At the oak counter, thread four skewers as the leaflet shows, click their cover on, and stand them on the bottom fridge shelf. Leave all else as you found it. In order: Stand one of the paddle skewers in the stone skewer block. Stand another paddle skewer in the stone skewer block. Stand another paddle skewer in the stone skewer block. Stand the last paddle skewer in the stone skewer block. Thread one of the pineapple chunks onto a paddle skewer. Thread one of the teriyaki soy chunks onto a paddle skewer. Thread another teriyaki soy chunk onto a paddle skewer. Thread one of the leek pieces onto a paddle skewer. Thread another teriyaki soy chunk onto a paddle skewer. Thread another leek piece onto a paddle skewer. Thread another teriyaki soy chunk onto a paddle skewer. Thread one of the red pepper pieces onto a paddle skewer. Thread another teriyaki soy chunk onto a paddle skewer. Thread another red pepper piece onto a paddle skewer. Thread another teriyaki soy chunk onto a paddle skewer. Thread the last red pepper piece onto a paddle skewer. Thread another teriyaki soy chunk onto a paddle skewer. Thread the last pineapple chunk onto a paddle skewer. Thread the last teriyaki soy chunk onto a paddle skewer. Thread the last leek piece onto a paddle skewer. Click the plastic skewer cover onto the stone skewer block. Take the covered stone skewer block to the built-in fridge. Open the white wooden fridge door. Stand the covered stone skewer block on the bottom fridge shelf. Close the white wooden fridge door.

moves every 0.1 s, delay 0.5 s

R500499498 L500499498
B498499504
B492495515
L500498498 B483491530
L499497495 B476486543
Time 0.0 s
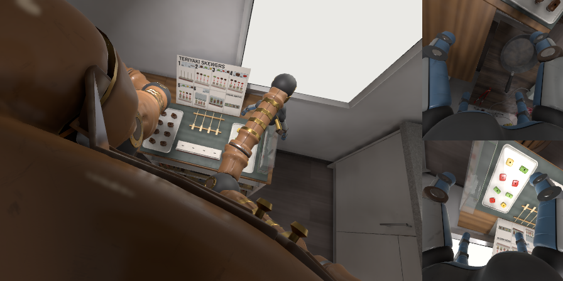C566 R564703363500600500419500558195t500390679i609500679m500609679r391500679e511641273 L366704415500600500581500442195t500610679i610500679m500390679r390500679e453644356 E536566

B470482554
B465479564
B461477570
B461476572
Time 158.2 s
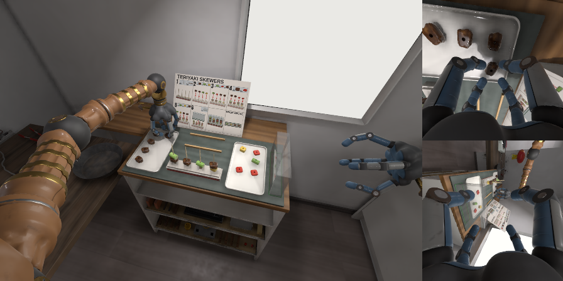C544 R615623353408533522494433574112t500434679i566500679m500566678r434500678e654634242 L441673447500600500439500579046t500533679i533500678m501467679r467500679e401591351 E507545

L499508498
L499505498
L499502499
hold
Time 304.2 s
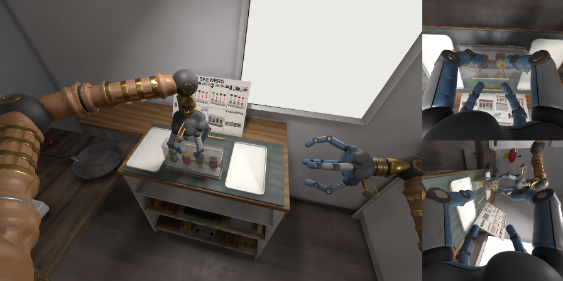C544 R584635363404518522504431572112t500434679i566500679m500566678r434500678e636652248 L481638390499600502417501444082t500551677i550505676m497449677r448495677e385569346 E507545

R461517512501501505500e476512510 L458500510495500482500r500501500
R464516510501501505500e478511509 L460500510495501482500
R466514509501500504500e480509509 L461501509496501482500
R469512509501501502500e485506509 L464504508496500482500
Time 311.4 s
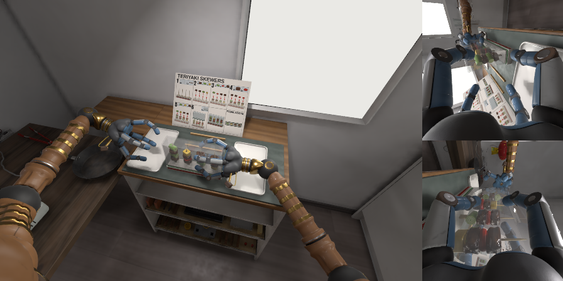C544 R490657388403501523516429569075t500452678i545497677m497546677r452501678e600665276 L433655402589540479456565438111t500565679i565501678m500435679r435500679e370621312 E507545

R501496499500500502500
hold
R501497498501500502500i464509483m509463482r540492480
hold
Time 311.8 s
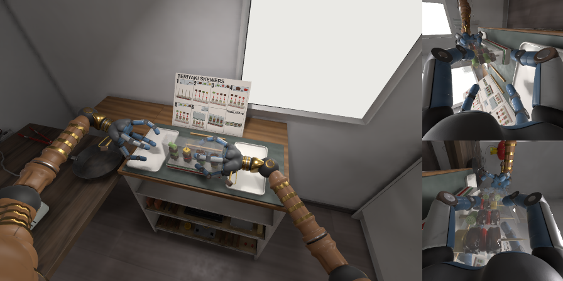C544 R490654388403501523516429569075t500452678i545497677m497546677r452501678e601665276 L433655402589540479456565438111t500565679i565501678m500435679r435500679e370621312 E507545

hold
hold
Ri465510483m510463482r540491480
R501494498 L502497497
R502491497 L505495496
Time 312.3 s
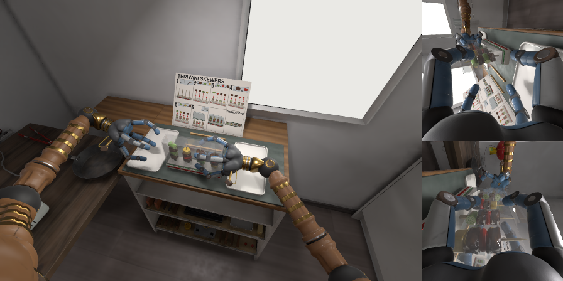C544 R490654388403500523516429569075t500452678i545497677m497546677r452501678e601665276 L433655402589540479456565438111t500565679i565501678m500435679r435500679e370621312 E507545

R504487496 L507492494
R506484495500499502500i465511483m511463482r540490480e509495505 L509489493500499500500
R508479493e511494505 L511486491
R510476492501499502500e509496502 L514484488500499500500
R513474489501498501500e508497500 L519483484500498500500
R518474486i465512483m512463482r540489480 L524483480
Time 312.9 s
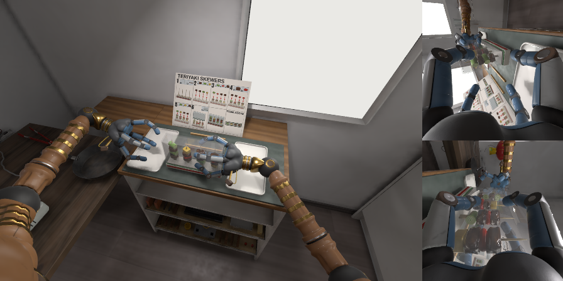C544 R491653388403500523516429569075t500452678i545497677m497546677r452501678e601665276 L434654401589540479456565438111t500565679i565501678m500435679r435500679e370622311 E507545

R523476482501498502500 L529485476500498499500e497510485
R527480478501497502500 L534490472e499513483
R529485476500497502500 L538495470500498499500e503518482
R531490475500497502500t499530488i465513483m513463482r540488480 L541501469e506520482
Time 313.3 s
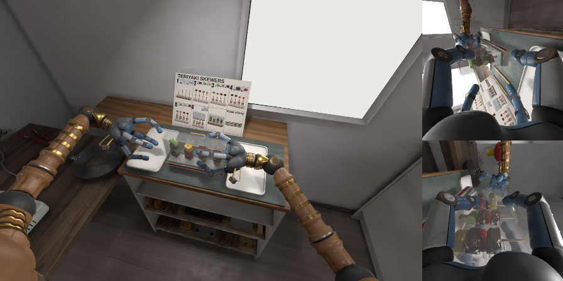C544 R493645386403500522516429569075t500452678i545497677m497546677r452501678e605663276 L438649398589540480457565437111t500565679i565501678m500435679r435500679e368623307 E507545

R532493475501497502500 L543503468499498500500e508520484
R531494475501497501500 L544504468e509520485
R530494475500497501500 L544504469500499499500e510519487
R529494476500497502500t499530487i465514483m514463482r540487480 L543503470500498499500e510517488
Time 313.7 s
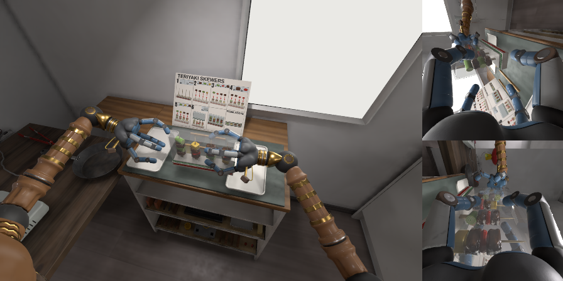C544 R503636379402500520514429569075t500452678i545498677m497546677r452500678e610663271 L451643389590540483459565436111t500565679i565500678m500435679r435500679e366628299 E507545

R528494477501497502500 L541502472e510515490
R525495479 L538502475500499500500e511513494
R523496482500498501500 L535502478500499500500e510512495
R520496483500497501500t499530487m515463481r540486479 L531502480500499500500e509510497
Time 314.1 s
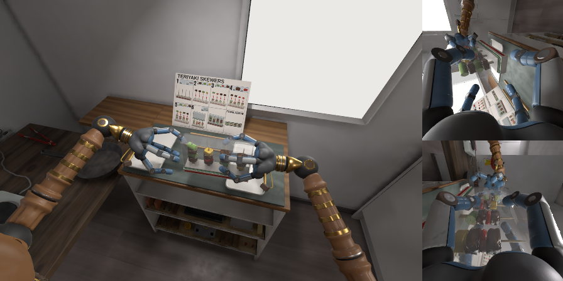C544 R516634369401500517512429569075t500451678i545498677m497546677r452500678e612665261 L469644376590540485461564434111t500565679i565500678m500435679r435500679e368636291 E507545

R517495485t499529488m516463482 L528502482500499500500e508509498
R514496488501498502500 L525502485e508508499
R511496490 L521502487501499500500e507507500
R509497492 L517502489e506505500
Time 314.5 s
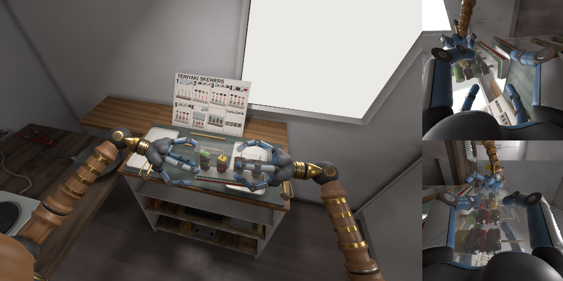C544 R529632360401500514510429570075t500451678i545498677m497546677r452500678e613666252 L487646365591540488463565433111t500565679i565500678m500435679r435500679e372643286 E507545

R507497493t499530487i465515483r540485479 L514502491
R504496495500499502500t499530487m517463481 L511501494
R502497496t499530487i465516483 L508502496
Rt499530487 L506502497
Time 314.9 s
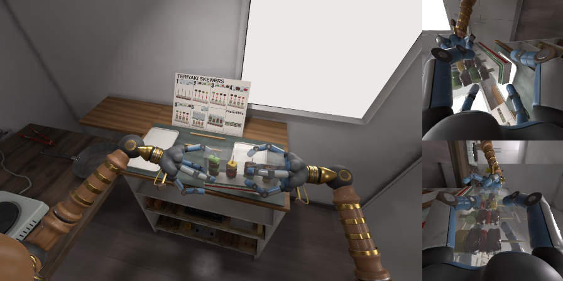C544 R536631354401500512508429570075t500451678i545498677m497546677r452500678e615666247 L500647358591540489464564433111t500565679i565501678m500435679r435500679e376647285 E507545

Rt499530487 L504501498
Rt499530487m518463481 L503500498
Rt499530487r540484479 L503500499
Rt499530487 L502500499
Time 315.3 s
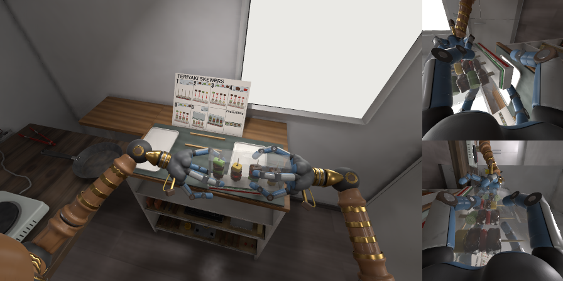C544 R540631351401499511508429570075t500451678i545498677m497546677r452500678e615666245 L507648355591540490464565433111t500565679i565501678m500435679r435500679e378649285 E507545

R500497499500500501500t499530487i465517483 L501500499
Rt499530487m519463481
Rt499530487
R499497498t499530487
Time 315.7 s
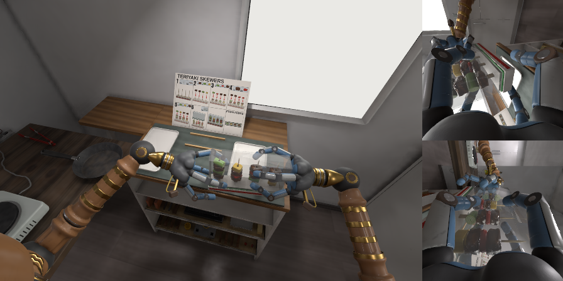C544 R540631351401499511508429570075t500451678i545498677m497546677r452500678e615666245 L509649354591540490464565433111t500565679i565501678m500435679r435500679e379650285 E507545

Rt499530487r540483479
Rt499530488
Rt499530488
R499497499t499530487i465518483m520463481
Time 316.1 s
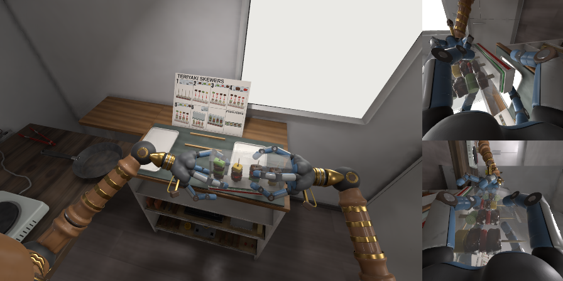C544 R540631351401500511508429570076t500451678i546498677m497546677r452500678e616666245 L509649354591540490464565433111t500565679i565501678m500435679r435500679e380650285 E507545

Rt499530487 L499500498
Rt498530488r540482479
Rt498530488
Rt498530488 L500499499
Rt498530487m521463481 Lt500497500i498499501m500503501r503500500
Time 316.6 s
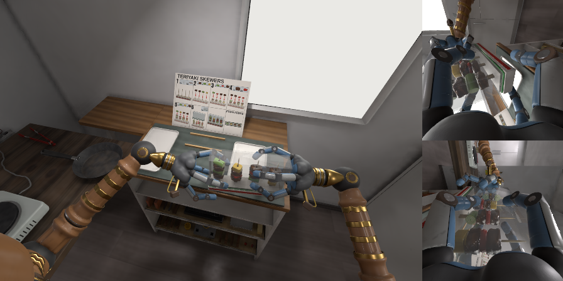C544 R540631351401500511508429570076t500451678i546498677m497546677r452500678e616666245 L509649354591540490464565433111t500565679i565501678m500435679r435500679e380650285 E507545

Rt498530487i465519483r540482478 Lt500491500i492499501m500508501r509500500
Rt498530487 Lt500488500i488500500m500512500r512500500
Rt498530488 Lt500488500i488500500m500513500r512500500
Rt498530488r540481479 Lt500487500i488500500m500513500r512500500
Rt498530488 Lt500487500i488500500m500513500r513500500
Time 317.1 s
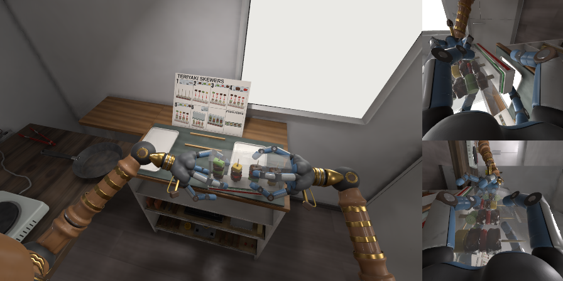C544 R540631351401500511508429570076t500451678i546498678m498546677r452500678e616666245 L509649354591540490464565433110t500565679i565500678m500435679r435500679e380650285 E507545

Rt498530487 Lt500498500i488500500m500500499r513500500
Rt498530487m522464481r540481478 Lt500497499i497500499m501506498r504500499
Rt498530487i464520482 Lt500494497i494500497m501511496r508501496
Rt498530487 Lt500492497m501512497
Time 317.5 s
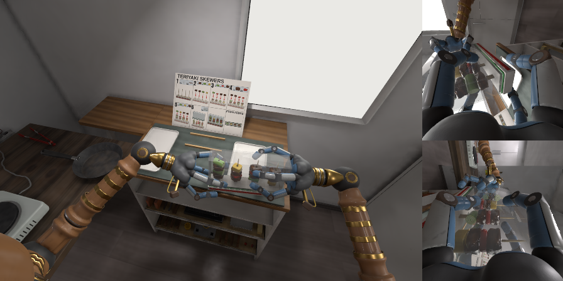C544 R540631351401500511508429570076t500451678i546498678m498546677r452500677e616666245 L509649354591540490464565433086t500552679i554500679m500447679r447500679e380650285 E507545

Rt498530487 Li493499498
Rt498530487 Lm501510498
Rt498530487
Rt498530487 Lt500494498i493499498
Rt498530487m523463480
Rt498530487i464521482 E501500
